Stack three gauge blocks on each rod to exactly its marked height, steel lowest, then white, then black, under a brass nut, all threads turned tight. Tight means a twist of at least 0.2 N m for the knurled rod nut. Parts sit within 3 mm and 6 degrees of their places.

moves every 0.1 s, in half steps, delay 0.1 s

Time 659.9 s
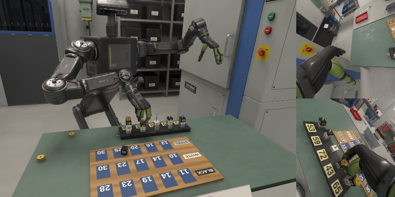C520 R496601449500600500577500436015t511531623i524561625m505562625r490543556l478542551e409558427 L589536516500600500429500571096t515512623i521394624m504394625r487393622l472396602e564523600

hold
Rt512529487
R498500499500504500500
R498500499500518500500e520502501
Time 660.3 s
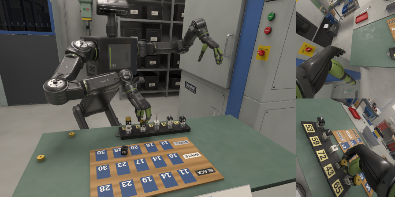C520 R496601449500600500576500435016t511531623i524561625m505563625r490543556l478542551e410559427 L589536516500600500429500571096t515512623i521394624m504394625r487393622l472396602e564523600

R499498502500532500500t513530487
R499498502500538500500i496484493
R499500502500538500500
R499498502500524500500
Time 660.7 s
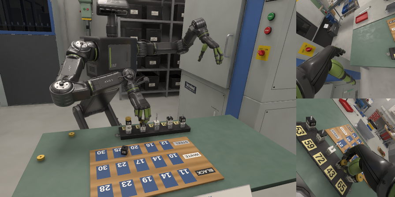C520 R497601449500600500557500418016t512531623i524562624m505562625r490543556l478542551e418562429 L589536516500600500429500571096t515512623i521394624m504394625r487393622l472396602e564523600

hold
R497498501500502500500t513531486i497483493
hold
Rt511524491i497487495m501488495
R500498500t504508498i498496499m500496499
Rt500499500i499501500m500501500
R500496500t500497500i500503500m499503500
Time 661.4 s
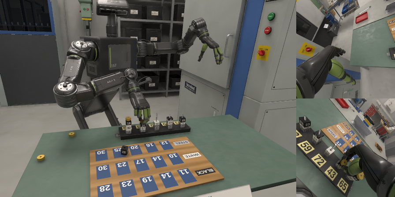C520 R497601449500600500554500416017t512530623i524562625m505563625r490543556l478542551e419562429 L589536516500600500429500571096t515512623i521394624m504394625r487393622l472396602e564523600

Rt501496500i500505500m500505500
R499496497t503492500i500509500m501508500r500498504l501499504
R499494497t503493501i500506501l500499503
R498486499t502496501m501503500r500498507l501498506
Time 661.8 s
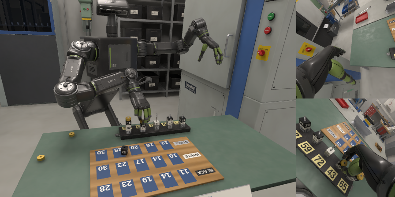C520 R497600449500600500554500416027t512526623i524568625m505568625r490543556l478541551e419562429 L589536516500600500429500571096t515512623i521394624m504394625r487393622l472396602e564523600

R497478501m501500500r500500504l500499503
R497474501t501501500r500500503
R497474501r500500502l500500502
Rr500500502
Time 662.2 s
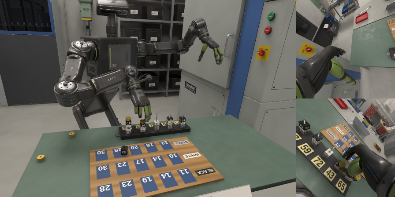C520 R497596449500600500554500416034t514521624i524571626m506571625r490541562l478540556e420561429 L589536516500600500429500571096t515512623i521394624m504394625r487393622l472396602e564523600

R496494500r500500502
Rr500500502l501500502
hold
R498496499r500499501
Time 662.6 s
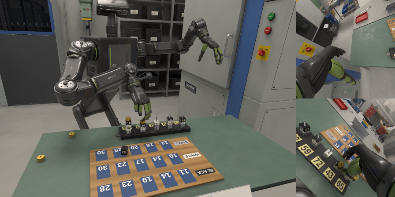C520 R497595449500600500554500416034t515522624i524571626m506571625r490541565l479539559e420560428 L589536516500600500429500571096t515512623i521394624m504394625r487393622l472396602e564523600

R494488490500494500500
R488482479500484500500
R478484458500474500500
R471492441500468500500e410464485
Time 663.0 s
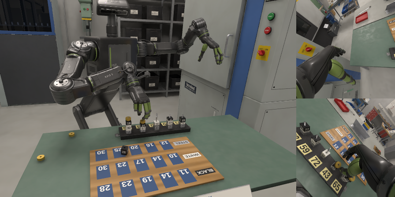C520 R496592446500600500561500420034t515522624i524571626m506571625r490540566l479539560e417558427 L589537516500600500429500571096t515512623i521394624m504394625r487393622l472396602e564523600

R468500433500464500500e404460491
R468506433500462500500
R469510436500464500500
R469512436501464498500
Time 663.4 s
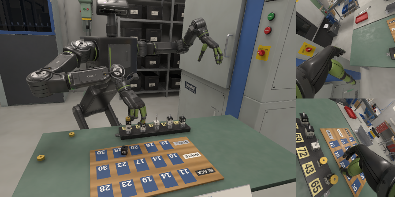C520 R489593431499600500580501440034t515522624i524571626m506571625r490540566l479539560e398550425 L589536516500600500429500571096t515512623i521394624m504394625r487393622l472396602e564523600

R469516436501464498500
R469518436500464500500
R472524439500462500500
R474528445498464499500
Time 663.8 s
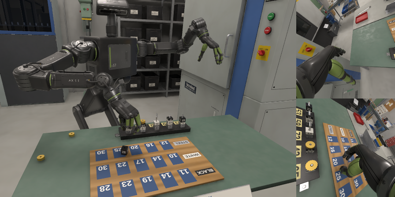C520 R482598415499600501594501467034t515522624i524571626m506571625r490540566l479539560e384545428 L589536516500600500429500571096t515512623i521394624m504394625r487393622l472396602e564523600

R480528459498472499500
R486524478498480499500
R494514490498488499500
hold
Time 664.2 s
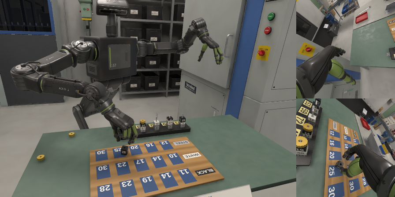C520 R479603409500600500598500482034t515522624i524571626m506571625r490540566l479539560e382545428 L589536516500600500429500571096t515512623i521394624m504394625r487393622l472396602e564523600

hold
hold
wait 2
R502498505
hold
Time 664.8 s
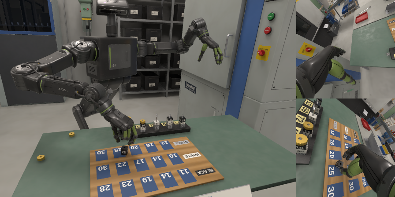C520 R479603409500600500598500482034t515522624i524571626m506571625r490540566l479539560e382545428 L589536516500600500429500571096t515512623i521394624m504394625r487393622l472396602e564523600

hold
hold
R500508500
R500520500
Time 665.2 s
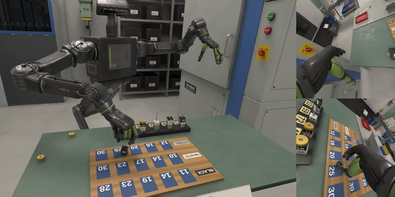C520 R479604409500600499598500482034t515522624i524571626m506571625r490540566l479539560e382545428 L589536516500600500429500571096t515512623i521394624m504394625r487393622l472396602e564523600

R498528499
R499530497t500505500i500494500m500495500
R500526500t500510500
R499520502i500494500m500495500
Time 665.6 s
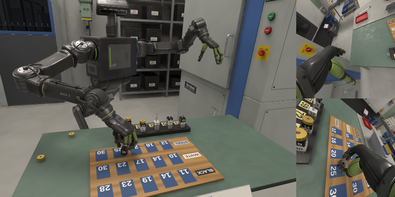C520 R479610409500600499598500482029t515524624i524568626m506569625r490540566l479539560e383547428 L589536516500600500429500571096t515512623i521394624m504394625r487393622l472396602e564523600

R497510501t500504500i500494500m500495500
Rt500497500i500499500m500495500
R499500502t501506499i499496499m500497499l500500499
Rt502515496i499494498m500496498r500500497l500500497
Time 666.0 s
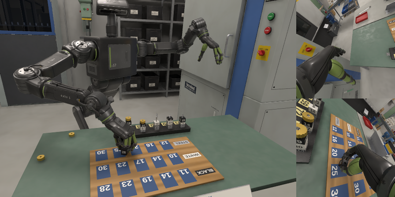C520 R479612409500600499598500482022t515527625i524564626m506564626r490540566l479539560e383548429 L589536516500600500429500571096t515512623i521394624m504394625r487393622l472396602e564523600

Rt502521493i499491497m500495497
Rt502519494m500494497r500500497
R499496502t502519494i498489497m500492497r500500497l501501498
R499486502r500500497l501501498
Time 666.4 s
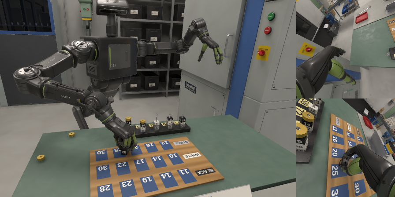C520 R479612409500600500598500482019t515530624i524564626m507565625r490540562l479540556e384548429 L589536516500600500429500571096t515512623i521394624m504394625r487393622l472396602e564523600

R502470505500498500500l501501498
R514452520500494500500r500500497l500500498
R529442541500488500500e516486490
R542440556500484500500r500501497l500500498e529490487
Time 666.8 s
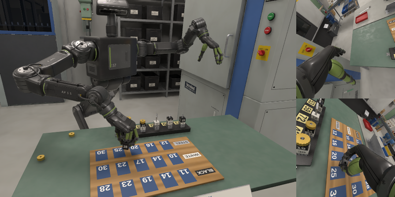C520 R482605412500600500599500485019t515530624i524564626m507564625r490540559l479540554e384547428 L589536516500600500429500571096t515512623i521394624m504394625r487393622l472396602e564523600

R547444563500480500500e536494486
R550448567500480500500
R549452568500480500500r499501499l500501499
R551454569500480500500
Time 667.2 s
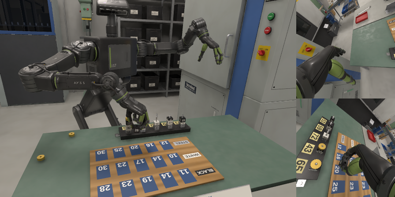C520 R494593427500600500600500501019t515530624i524564626m507564625r490541557l479541552e394546425 L589536516500600500429500571096t515512623i521394624m504394625r487393622l472396602e564523600

R550458571500480500500
R552462572500480500500r500501499l500501499
R553466573500480500500
R552472572503480499500
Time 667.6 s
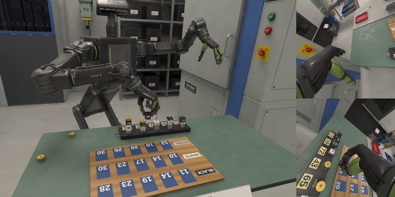C520 R504585441500600499599500515019t515530624i524564626m507564625r490542556l478542551e405546423 L589536516500600500429500571096t515512623i521394624m504394625r487393622l472396602e564523600

R546480565503482499500
R533492545500488500500e546498502
R516504526498494499500e528498502
R505504512
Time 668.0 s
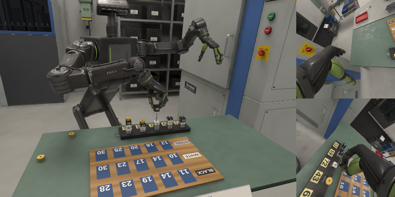C520 R513583453500600500597501526019t515530624i524564626m507564625r490542556l478542551e418546423 L589536516500600500429500571096t515512623i521394624m504394625r487393622l472396602e564523600

R498500504501498498500
hold
hold
R498498499
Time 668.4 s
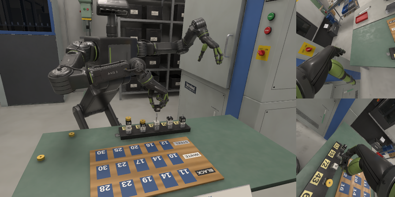C520 R514583454500600500596500527019t515530624i524564626m507564625r490542556l478542551e419546423 L589536516500600500429500571096t515512623i521394624m504394625r487393622l472396602e564523600

hold
R497502501
R497510501
R498516499
R496516498
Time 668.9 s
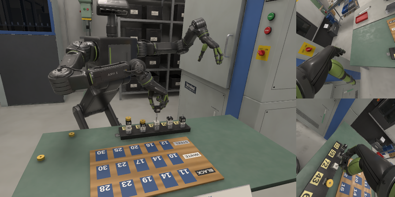C520 R514585454500600500596500527019t515530624i524564626m507564625r490542556l478542551e419547424 L589536516500600500429500571096t515512623i521394624m504394625r487393622l472396602e564523600

R497516501
R497522501
R497532501
R498542499
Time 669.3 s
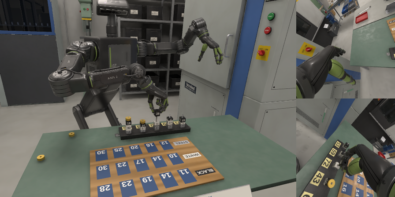C520 R513590454500600500596500527019t515530624i524564626m507564625r490542556l478542551e419549424 L589536516500600500429500571096t515512623i521394624m504394625r487393622l472396602e564523600

R498538499
R497526501
R498512499t501509498i500495499m499496499
Rt501500500i500499500m500499500
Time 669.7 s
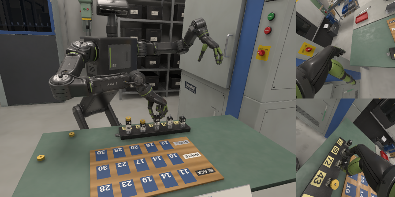C520 R513598453500600500596500527019t515530624i524564626m507564625r490542556l478542551e418553425 L589536516500600500429500571096t515512623i521394624m504394625r487393622l472396602e564523600

Rt500498500i500502500m500502500
Rt500496500i499504500m500504500
Rt500494500i500509500m500508500r500499502l500499501
Rt500494500i500507500m500505500r500498506l501498505
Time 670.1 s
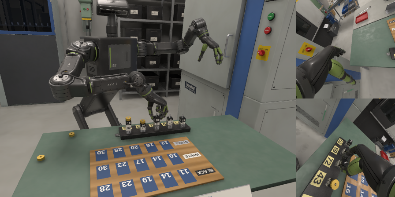C520 R513598453500600500596500527028t515526624i523568626m507569625r490542556l478542551e418553425 L589536516500600500429500571096t515512623i521394624m504394625r487393622l472396602e564523600

Rt500497500i500504499r500500505l500498503
Rt500499500i500500499r500499503l501498505
Rr500500502l500499504
Rr500500502
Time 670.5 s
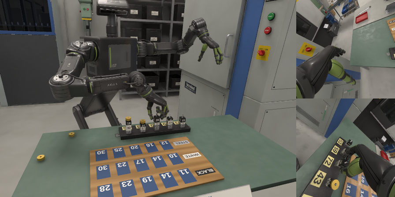C520 R513598453500600500596500527034t515522624i524572625m507571625r490541561l478540556e418553425 L589536516500600500429500571096t515512623i521394624m504394625r487393622l472396602e564523600

Rr500500502
Rr500500502l501500502
Rr500500502
Rr500500502
Rr500500502
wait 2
R496498500
